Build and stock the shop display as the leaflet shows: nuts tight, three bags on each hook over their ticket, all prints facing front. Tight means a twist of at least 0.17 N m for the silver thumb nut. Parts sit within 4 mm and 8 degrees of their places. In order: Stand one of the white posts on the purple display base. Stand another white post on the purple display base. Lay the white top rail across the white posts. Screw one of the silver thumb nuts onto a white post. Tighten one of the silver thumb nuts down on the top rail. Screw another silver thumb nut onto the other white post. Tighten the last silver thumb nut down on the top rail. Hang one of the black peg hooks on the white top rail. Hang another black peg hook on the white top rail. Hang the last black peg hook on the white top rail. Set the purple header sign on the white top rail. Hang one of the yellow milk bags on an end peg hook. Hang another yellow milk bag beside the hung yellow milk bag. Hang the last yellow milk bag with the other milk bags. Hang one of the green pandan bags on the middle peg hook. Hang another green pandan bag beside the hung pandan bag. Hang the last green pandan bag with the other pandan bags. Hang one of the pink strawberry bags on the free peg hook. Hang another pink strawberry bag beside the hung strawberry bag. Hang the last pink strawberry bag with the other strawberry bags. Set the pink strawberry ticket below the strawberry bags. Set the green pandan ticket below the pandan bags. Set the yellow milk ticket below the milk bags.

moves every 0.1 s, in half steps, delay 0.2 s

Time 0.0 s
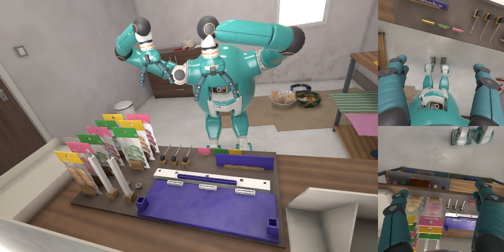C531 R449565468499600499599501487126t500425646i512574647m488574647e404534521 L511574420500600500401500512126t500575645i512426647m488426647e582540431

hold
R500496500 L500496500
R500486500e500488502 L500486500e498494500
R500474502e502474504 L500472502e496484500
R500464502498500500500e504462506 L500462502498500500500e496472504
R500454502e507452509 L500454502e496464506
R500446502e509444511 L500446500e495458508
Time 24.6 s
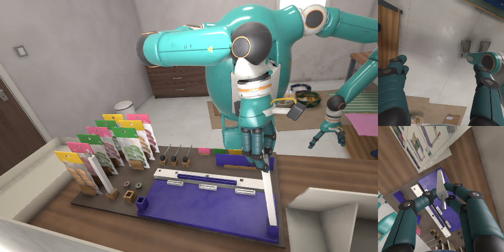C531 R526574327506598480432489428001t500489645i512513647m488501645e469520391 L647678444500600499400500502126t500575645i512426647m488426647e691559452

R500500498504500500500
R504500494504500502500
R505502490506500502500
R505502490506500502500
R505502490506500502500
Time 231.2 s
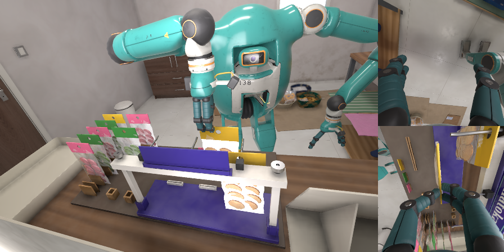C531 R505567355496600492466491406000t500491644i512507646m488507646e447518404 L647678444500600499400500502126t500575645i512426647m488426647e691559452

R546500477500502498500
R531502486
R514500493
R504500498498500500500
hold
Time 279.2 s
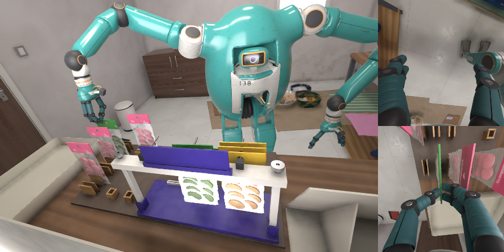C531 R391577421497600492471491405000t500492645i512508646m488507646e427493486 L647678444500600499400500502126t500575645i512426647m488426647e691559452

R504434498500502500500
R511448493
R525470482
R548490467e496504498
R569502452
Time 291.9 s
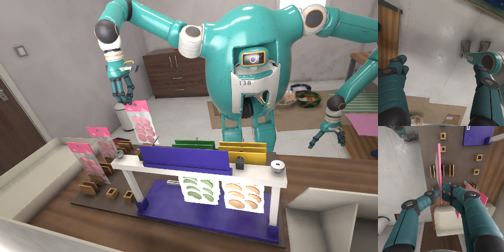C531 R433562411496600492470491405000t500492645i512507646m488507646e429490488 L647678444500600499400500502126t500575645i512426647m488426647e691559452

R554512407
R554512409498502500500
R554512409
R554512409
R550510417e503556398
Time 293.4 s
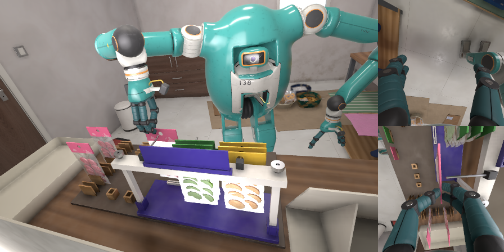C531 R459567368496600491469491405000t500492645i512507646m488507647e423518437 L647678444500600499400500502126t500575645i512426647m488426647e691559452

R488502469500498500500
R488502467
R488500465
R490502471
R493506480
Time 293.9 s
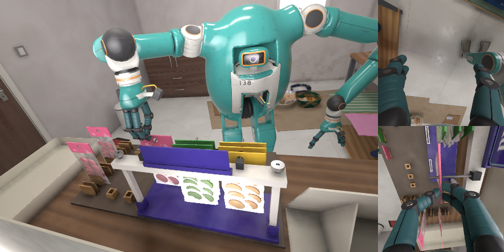C531 R455567359497600492471491405000t500492645i512507646m488507647e425521430 L647678444500600499400500502126t500575645i512426647m488426647e691559452

R497504490
hold
hold
hold
Rt500505498i500496499m500496499
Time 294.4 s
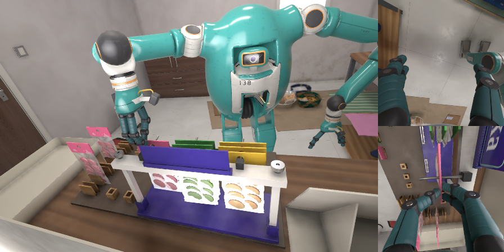C531 R454568356497600491471491405000t500492645i512507646m488507647e426521428 L647678444500600499400500502126t500575645i512426647m488426647e691559452

Rt500501500i500499500m500499500
Rt500498500i500502500m500501500
Rt500497500i500503500m500503500
Rt500496499i500504499m500504499
Rt500495500i500504500m500506500
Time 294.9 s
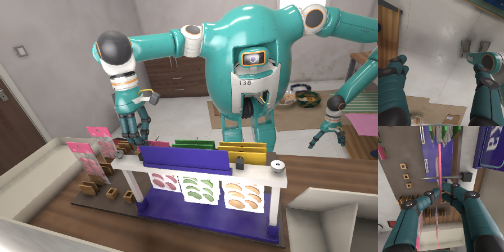C531 R454568356497600491471491405002t500490646i512509647m488508647e426521428 L647678444500600499400500502126t500575645i512426647m488426647e691559452

Rm500504500
Rt500498500i500502500m500503500
hold
R500498500i500501500
R502490502
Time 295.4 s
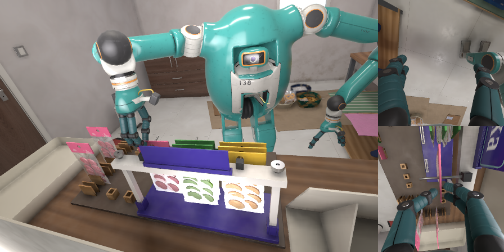C531 R454568356497600491471491405011t500485645i512513647m488514646e426521428 L647678444500600499400500502126t500575645i512426647m488426647e691559452

R502478504
R511476509502500500500
R527486514508498499500
R539498517510496497500
R539506517510496497500
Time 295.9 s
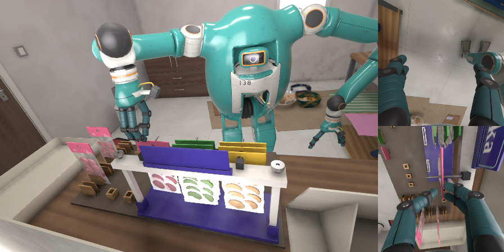C531 R457564358498600494471493404011t500485645i512514647m488514646e427520428 L647678444500600499400500502126t500575645i512426647m488426647e691559452

R527510512508498499500
R512512499
R499510486
R493506482
R493500480
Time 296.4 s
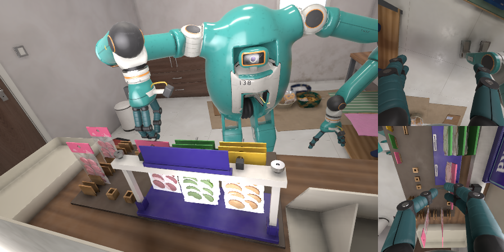C531 R463566360499600499473499404011t500485645i512514647m488514646e428522425 L647678444500600499400500502126t500575645i512426647m488426647e691559452

R493500478
R491500479
R493500482
R497500486
R498500494
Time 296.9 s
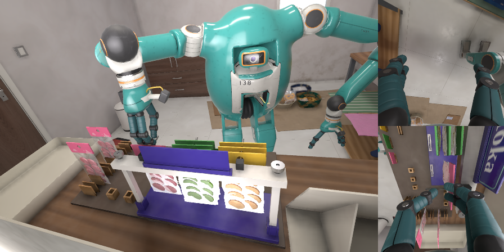C531 R461566354499600499473499404011t500485645i512514647m488514646e431523421 L647678444500600499400500502126t500575645i512426647m488426647e691559452

hold
hold
hold
hold
hold
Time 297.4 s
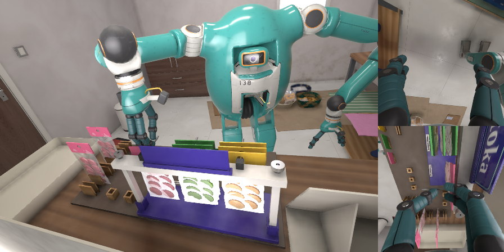C531 R461566353499600499473499404011t500485645i512514647m488514646e431523420 L647678444500600499400500502126t500575645i512426647m488426647e691559452

hold
hold
R499488510
R497478522t500498500i500502500m500502500
R488474533
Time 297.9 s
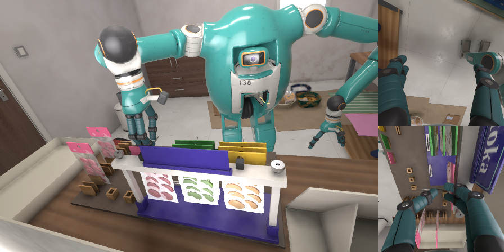C531 R461566353499600499473499404011t500485645i512514647m488514646e431523420 L647678444500600499400500502126t500575645i512426647m488426647e691559452

R472478536
R446488534498502500500
R424500533
R410506534498500502500
R406506534498500502500
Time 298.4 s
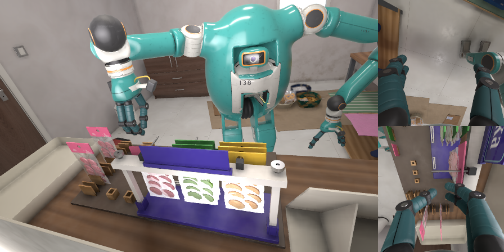C531 R450561362499600498472498404015t500483645i512515647m488516646e425519432 L647678444500600499400500502126t500575645i512426647m488426647e691559452

R406506534
R403504536496502500500
R403504536
R405506536498500502500
R406508534498500502500
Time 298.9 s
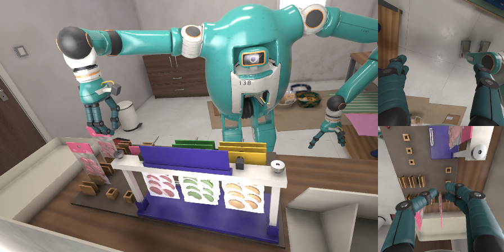C531 R424563371499600495471495404015t500483645i512515647m488516646e420514448 L647678444500600499400500502126t500575645i512426647m488426647e691559452

R404506534496500502500
R403504536
R405506536498502502500
R410510534498502502500
R414514532
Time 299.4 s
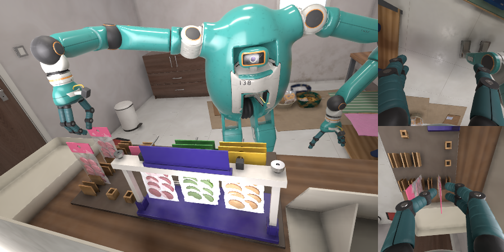C531 R398565380498600493471492405015t500483645i512515647m488516646e419510456 L647678444500600499400500502126t500575645i512426647m488426647e691559452

R428524525498500502500
R447532517
R467530510
R482524503
R492514501
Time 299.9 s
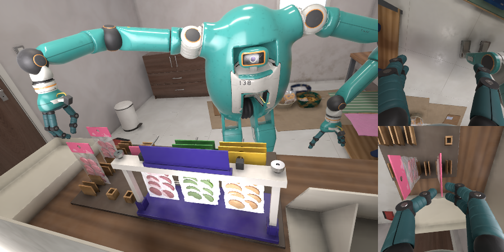C531 R381571386497600491471491405015t500483645i512515647m488516646e418512456 L647678444500600499400500502126t500575645i512426647m488426647e691559452

hold
hold
hold
hold
R500510498
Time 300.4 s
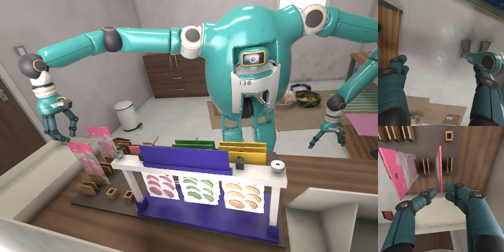C531 R380573386497600491471491405015t500483645i512515647m488516646e418513456 L647678444500600499400500502126t500575645i512426647m488426647e691559452

R500520498
R500528498
R500526498t500504500i500496500m500496500e500500494
R500520498i500495500
R500510498t500504500i500495500m500496500
Rt500505500i500495500m500495500
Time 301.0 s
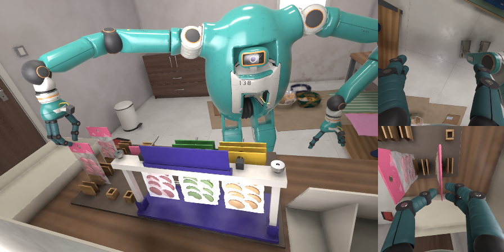C531 R380579385497600491471491405012t500485645i512514647m488514646e418514455 L647678445500600500400500502126t500575645i512426647m488426647e691560452

Ri500495500
R500502500t500504500i500495500m500495500
Rt500505500i500495500m500495500
Rt500499500i500500499m500495500
Rt500503498i500496498m500498499
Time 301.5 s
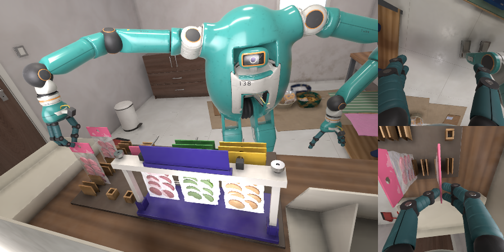C531 R380579385497600491471491405001t500490646i512508647m488508647e418514455 L647678444500600499400500502126t500575645i512426647m488426647e691559452

R500498500t500507496i500493497m500496497
R500484500t500512494i500491496m500494496
R500462500t500511495i500492497
R500442500
R502434498
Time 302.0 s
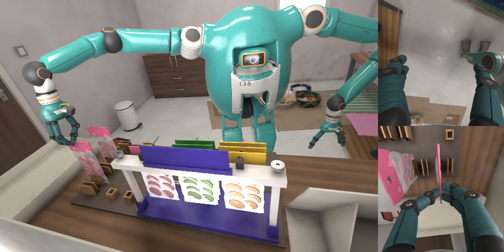C531 R380575385497600491471491405000t500491645i512507646m488507646e418513455 L647678444500600499400500502126t500575645i512426647m488426647e691560452

R510446497502500498500
R522466495
R549486493
R577496493
R597500492
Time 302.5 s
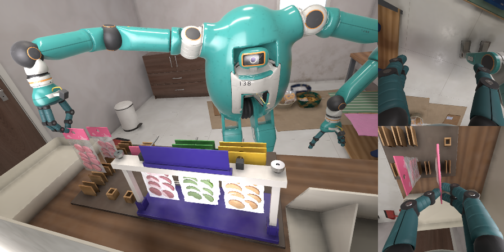C531 R385564384498600492471492405000t500492645i512507647m488507646e419510456 L647678444500600499400500502126t500575645i512426647m488426647e691560452

R605502491
R607504489
R609504489
R609502489
R607502487
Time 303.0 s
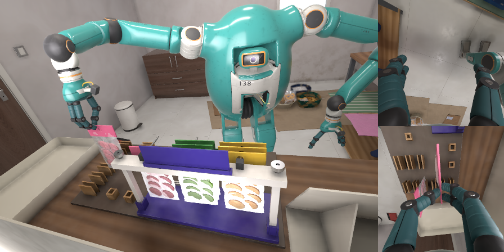C531 R413565382497600492471492405000t500492645i512507647m488507646e420505461 L647678444500600499400500502126t500575645i512426647m488426647e691560452

R606504479
R604506469
R601508463
R597508458e504536432
R583508459
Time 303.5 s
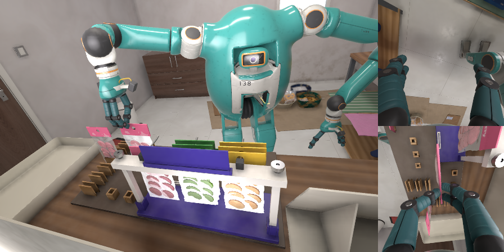C531 R442566376497600492471492405000t500492645i512507647m488507646e419512451 L647678444500600499400500502126t500575645i512426647m488426647e691560452

R569506464
R548506475
R531502484
R514500493498500500500
hold
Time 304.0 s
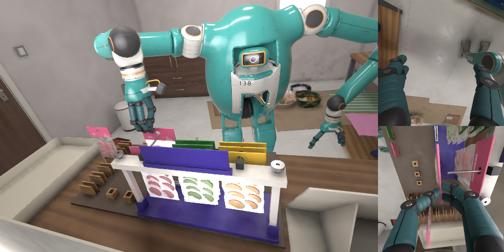C531 R457567369497600492471492405000t500492645i512507647m488507646e422518438 L647678444500600499400500502126t500575645i512426647m488426647e691560452

hold
hold
R497500490500502500500
R493500480502504500500
R492502473502504500500
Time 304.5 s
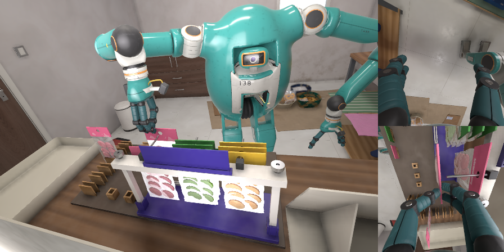C531 R458567368497600492470491405000t500492645i512507647m488507646e423519437 L647678444500600499400500502126t500575645i512426647m488426647e691559452

R490504471
R490502469
R490500469
R492502473t500509496i500491496
R495506482
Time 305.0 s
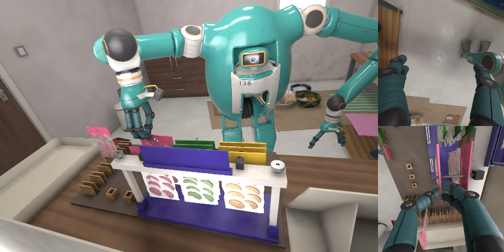C531 R456568361497600493468492405000t500492645i512507647m488507646e425521432 L647678444500600499400500502126t500575645i512426647m488426647e691559452

R497504492
R498502498
hold
hold
Rt500505498i500496498m500497499
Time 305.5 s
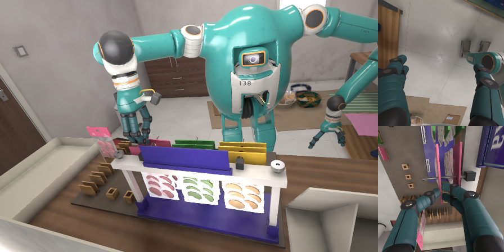C531 R455568357497600492468492405000t500491645i512507647m488507646e426522429 L647678444500600499400500502126t500575645i512426647m488426647e691559452

Rt500501500i500499500m500499500
Rt500498500i500502500m500502500
Rt500497500i500503500m500503500
Rt500496500i500504500m500504500
R500498500t500497500
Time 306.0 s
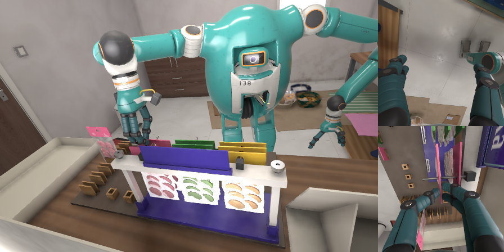C531 R455568357497600492468492405002t500489645i512508647m488509646e426522429 L647678444500600499400500502126t500575645i512426647m488426647e691559452

Ri500504500m500503500
Rt500498500i500503500m500502500
Rm500502500
hold
hold
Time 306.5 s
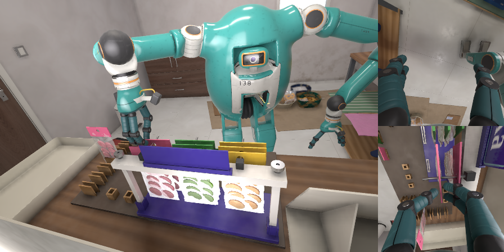C531 R455568357497600492468492405009t500486645i512513647m488513646e426522429 L647678444500600499400500502126t500575645i512426647m488426647e691559452

R502500502
R502492502
R502480504
R510476507502498500500
R523484514504496498500
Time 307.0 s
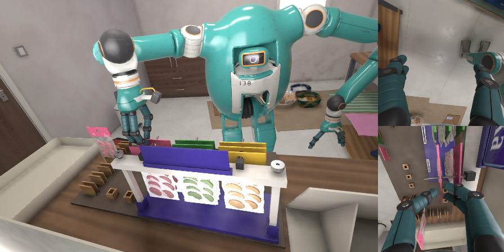C531 R455566358497600492468492405011t500485645i512514647m488514646e426521429 L647678444500600499400500502126t500575645i512426647m488426647e691559452

R535494518508494497500
R539502521510494497500
R531508514508496499500
R514514501504498498500
R501512490
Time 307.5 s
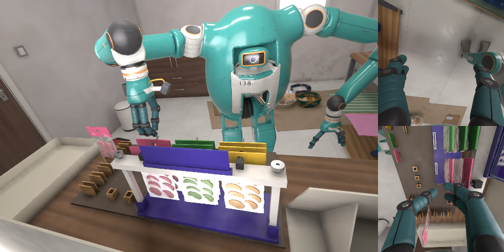C531 R463565362498600499472498404011t500485645i512514647m488514646e427522426 L647678444500600499400500502126t500575645i512426647m488426647e691559452

R495506484
R493502482
R493500482
R495500488
R498500494
